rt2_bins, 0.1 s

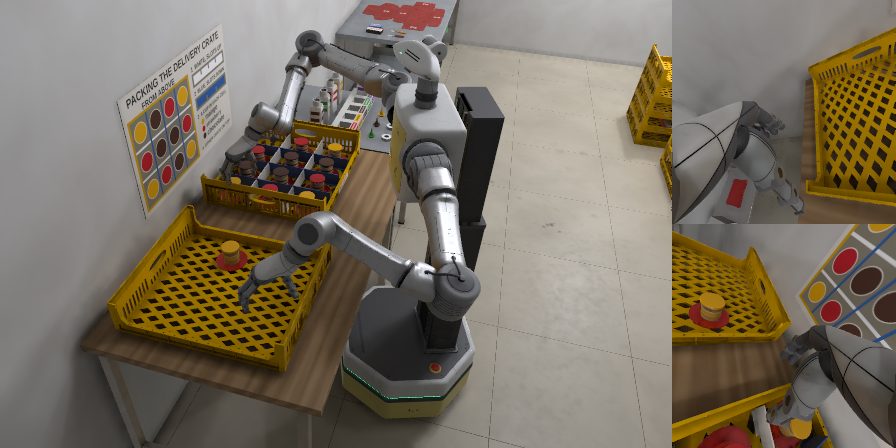R 634 -156 926, 0 -1 -100, 90 44 -1, 79, tips 11 3 134, 26 98 135, 7 98 136, -11 43 71. L 506 522 1030, 0 0 -100, -99 -17 0, 104, tips 9 10 133, 25 -112 135, 6 -113 135, -11 -113 131. Base. Camera 424 1473 2032, -6 -77 -63, -100 6 2

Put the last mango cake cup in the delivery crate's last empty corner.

0 130 148 128 128 128 133 60 128 128 128 128 128 128 128 128 128 128 128 128 128 128 128 128 128 128 0 128 128 128 128 128 128 128 128 128 128 128 128 128 128 128
